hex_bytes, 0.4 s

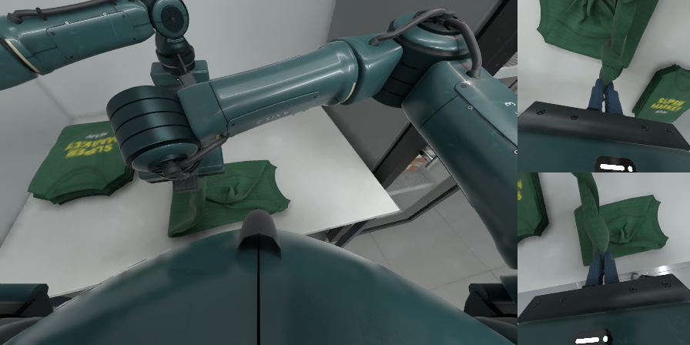R -123 298 232, -14 88 45, 98 5 21, 6. L -169 296 420, -6 100 7, -97 -5 -22, 7. Base. Head 0 52. Camera 1351, 0 79 61, 100 0 0

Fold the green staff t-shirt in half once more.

80573B80C8187F17BCF037F08ED80A7FE8037D2F247F976F7B7800800
